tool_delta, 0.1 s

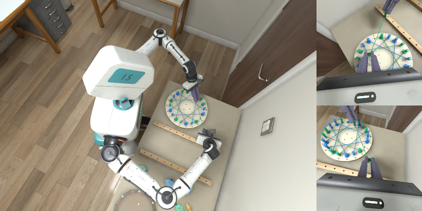R 348 1074 249, 18 79 59, 95 1 -30, 13. L 310 1074 467, 34 84 -42, -78 1 -62, 13. Base. Camera 1184, 4 93 36, 100 -5 0

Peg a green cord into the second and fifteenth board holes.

R539485530506501491488 L456486473500500500487 B500500500
